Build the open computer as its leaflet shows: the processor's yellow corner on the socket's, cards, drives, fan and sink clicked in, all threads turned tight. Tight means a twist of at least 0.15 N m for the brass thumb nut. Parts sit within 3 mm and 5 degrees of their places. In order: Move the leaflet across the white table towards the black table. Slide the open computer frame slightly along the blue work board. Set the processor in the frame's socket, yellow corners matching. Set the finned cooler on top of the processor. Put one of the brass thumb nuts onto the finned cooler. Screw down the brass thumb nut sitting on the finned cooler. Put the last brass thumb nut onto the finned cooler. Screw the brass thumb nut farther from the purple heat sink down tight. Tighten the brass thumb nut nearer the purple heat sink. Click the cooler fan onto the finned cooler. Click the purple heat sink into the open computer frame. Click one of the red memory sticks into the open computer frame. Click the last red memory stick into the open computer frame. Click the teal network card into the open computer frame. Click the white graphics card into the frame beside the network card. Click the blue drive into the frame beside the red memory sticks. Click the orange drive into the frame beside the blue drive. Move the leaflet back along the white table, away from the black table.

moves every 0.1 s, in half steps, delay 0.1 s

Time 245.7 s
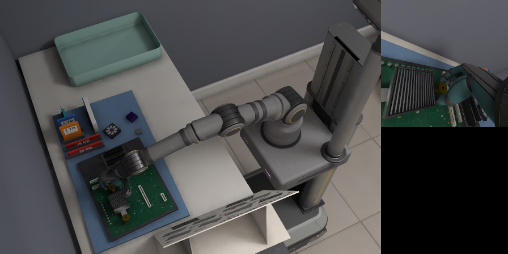C555 R426832421500600500403500522031t513518604i520561605m505561605e524767445

R502502501501400498500
R502502501500370500500
R499496497498354499500
R496490500497374503500
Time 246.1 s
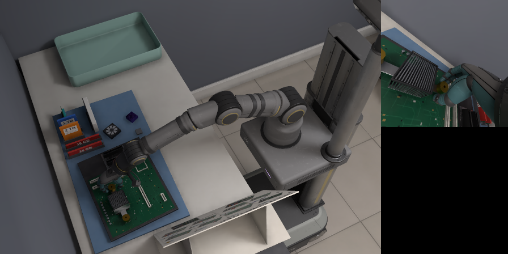C555 R427833421502600501402502479031t513518604i520561605m505561605e521763455

R494488504495418502500
R497492507495460502500
hold
hold
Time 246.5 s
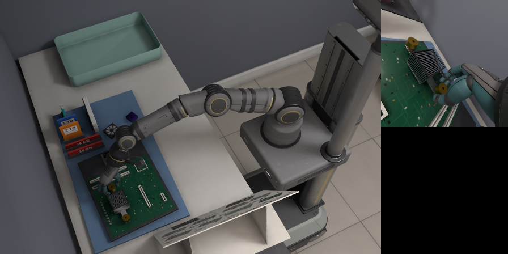C555 R426832421500600501428501430031t513518604i520561605m505561605e516771467

hold
Rt500502500i500497500m500498500
Rt500504500i500495500m500496500
Ri500495500m500496500
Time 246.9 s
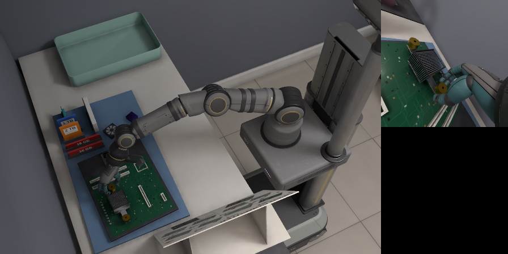C555 R426832421500600500430500429029t513519604i520559605m505560605e516772467

Rt500504500i500495500m500496500
Rt500504500i500495500m500496500
Ri500499500m500496500
Rt500499500i500498499m501500500
Rt501509498i499493498m500496498
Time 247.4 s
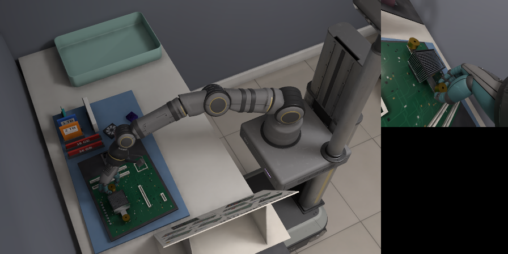C555 R426832421500600500429500429020t513522605i520555606m505555605e516772467

Rt501517495i499489497m500493497
Rt502518494m499492497
Rt502518494i498489497m500491497
hold
R500498500500502500500
R500500500500516500500
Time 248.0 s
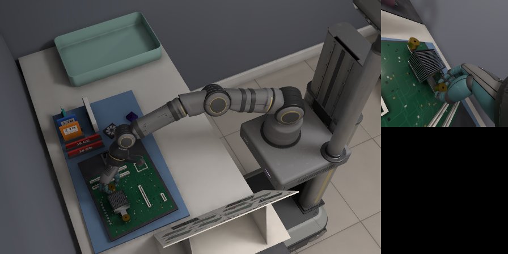C555 R426832421500600500429500429017t513525604i521553606m505554605e516772467

R500500500500530500500
R500500500500544500500
R500500500500548500500
R499500502500550500500t505521493i498489496m499491496
